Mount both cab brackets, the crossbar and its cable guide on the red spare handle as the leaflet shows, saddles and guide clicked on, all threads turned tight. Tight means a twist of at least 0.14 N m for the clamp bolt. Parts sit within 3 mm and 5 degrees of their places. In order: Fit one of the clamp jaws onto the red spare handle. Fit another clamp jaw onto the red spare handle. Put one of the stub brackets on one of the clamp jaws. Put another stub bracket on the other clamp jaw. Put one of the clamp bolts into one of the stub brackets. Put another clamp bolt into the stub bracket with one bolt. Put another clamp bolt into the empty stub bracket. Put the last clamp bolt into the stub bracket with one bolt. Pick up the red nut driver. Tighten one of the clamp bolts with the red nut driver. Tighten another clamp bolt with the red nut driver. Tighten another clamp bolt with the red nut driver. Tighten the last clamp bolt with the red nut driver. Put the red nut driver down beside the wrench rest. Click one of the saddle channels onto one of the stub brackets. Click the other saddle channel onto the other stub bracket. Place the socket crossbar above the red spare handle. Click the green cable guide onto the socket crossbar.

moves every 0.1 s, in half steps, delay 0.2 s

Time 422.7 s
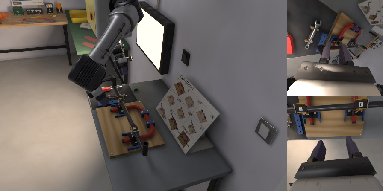C535 R461682492540590518542500409059e463597417 L483706597528579446531439427027e460622687

R500500500500500500500 L533552550507576447500
L531552550505574446500
L529552549504570444500
L526552550504566444500e419542477
L523550553504564442500e429546466
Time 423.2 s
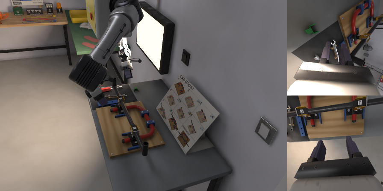C535 R461682492540590518542500409059e463597417 L492720610524569432448450431027e457623687

L530546551501560439500
L526546546500556441500
L522542538501548445500
L521530529501536458500
L512518519501522473500
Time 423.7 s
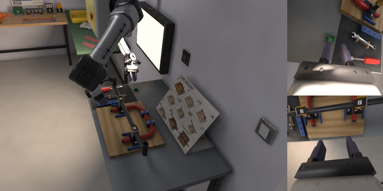C535 R461682492540590518542500409059e463597417 L498732623520559422405491469027e446636675

L505508508501510485500
L501504503
hold
hold
hold
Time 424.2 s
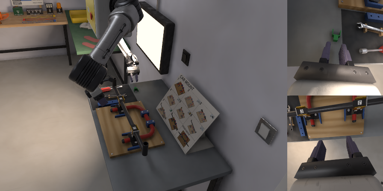C535 R461682492540590518542500409059e463597417 L499734625520557421403500476027e447639672

L499504496500502500500
L502508488
L504514478499502502500
L504518472
L506520466500502500500
L505522468500502500500
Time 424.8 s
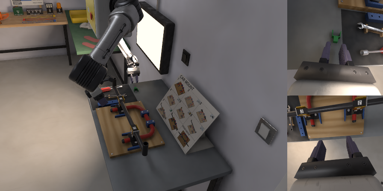C535 R461682492540590518542500409059e463597417 L500736622518557420403500477027e449641669

L506520472
L506516479
L503510486
L501506492
hold
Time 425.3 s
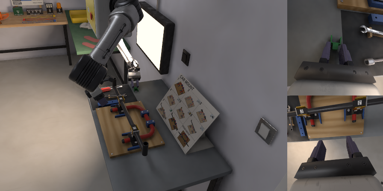C535 R461682492540590518542500409059e463597417 L502741614518557420402500478027e452645664

L501500498
L500500500500500500473
hold
hold
hold
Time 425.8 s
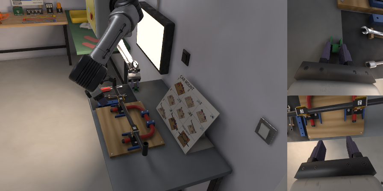C535 R461682492540590518542500409059e463597417 L502742613518557420402500478026e452646663

hold
hold
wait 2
L501492498
L500484494501498504500
L499472480498488516500
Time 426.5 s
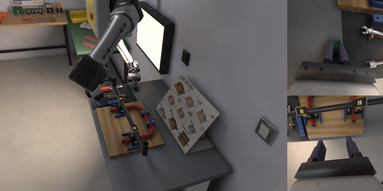C535 R461682492540590518542500409059e463597417 L502741613518557420402499478015e452645664

L495464460497476531500
L492460435495464547500
L493458414495452560500
L491458403492444567500
L490458400492442569500
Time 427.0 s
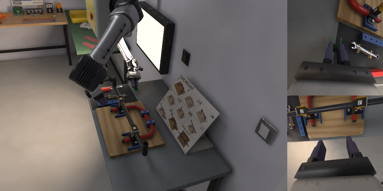C535 R461682492540590519542500409059e463597417 L500732600518561423417467455015e454640671

L488458398491440571500
L490458400493436572500e630482475
L487460402493434572500
L483462402494434570500
L484460398494434568500
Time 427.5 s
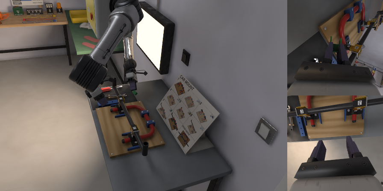C535 R461682492540590518542500409059e463597417 L498719570520568429498428430015e482636667

L487458395493432566500
L489458396492430563500
L487460397493428561500
L488462398493426559500
L489464396491426559500e439558410
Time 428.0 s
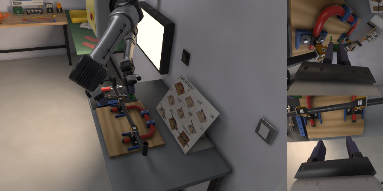C535 R461682492540590518542500409059e463597417 L494709542520575437576448461015e484646651

L488474398492424557500e430554400
L489486402493426555500
L489500415494436547500
L492510433494448534500
L495516460497466520500
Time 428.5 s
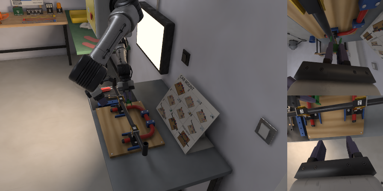C535 R461682492540590518542500409059e463597417 L492705517520581445597492523015e466659624

L496516482498484510500
L500510494499494504500
hold
L500498500500500500500
L500498500
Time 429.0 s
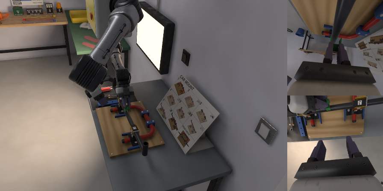C535 R461682492540590518542500409059e463597417 L491707513520582446594500535015e459661616

L500500500
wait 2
L500506500
L499512497
L499520497
L499524497
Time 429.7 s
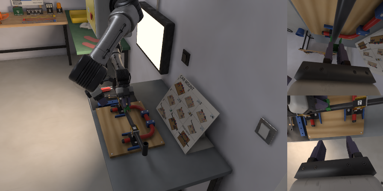C535 R461682492540590518542500409059e463597417 L491708513520582446594500535015e459661616

L498524499
L500520500
L500518500
L500514500
L500516500502500501500
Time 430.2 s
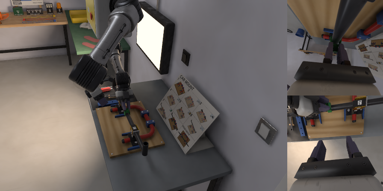C535 R461682492540590518542500409059e463597417 L491713512520582446594500535015e459661614

L500518500
hold
hold
L501510498
L501500498
L501494498
